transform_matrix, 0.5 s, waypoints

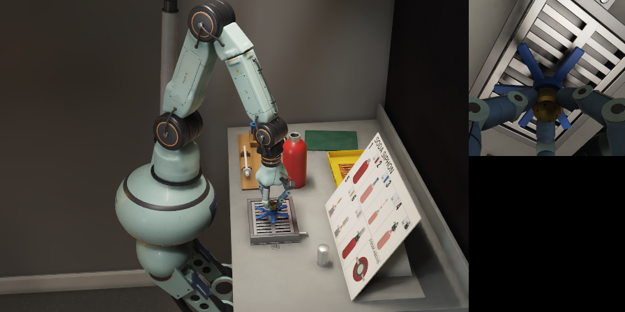R 253 -160 78, 0 1 -100, -100 -8 0, 20, tips 0 -18 146, 15 10 146, -17 8 147. Base. Camera 169 -1586 1124, -1 85 -52, 100 -1 -5
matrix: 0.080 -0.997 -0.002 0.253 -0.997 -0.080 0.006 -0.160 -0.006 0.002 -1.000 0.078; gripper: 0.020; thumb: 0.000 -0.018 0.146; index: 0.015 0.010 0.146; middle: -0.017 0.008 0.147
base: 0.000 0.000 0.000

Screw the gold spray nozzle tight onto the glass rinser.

matrix: -0.395 -0.919 -0.003 0.253 -0.919 0.395 0.000 -0.161 0.001 0.003 -1.000 0.080; gripper: 0.035; thumb: 0.000 -0.027 0.146; index: 0.024 0.013 0.146; middle: -0.023 0.013 0.146
